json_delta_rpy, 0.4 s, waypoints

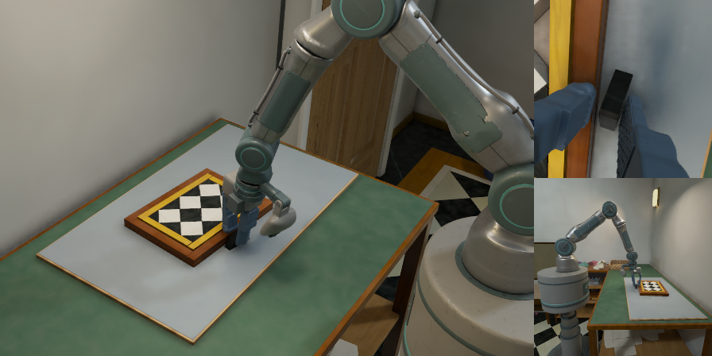R 553 75 37, 13 -3 -99, -97 22 -14, 25. Base. Camera -73 1024 972, 43 -71 -56, -83 -55 6

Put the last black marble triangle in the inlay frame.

{"arm": {"position": {"x": 0.0, "y": -0.4, "z": 0.4}, "grip": 0.10}}
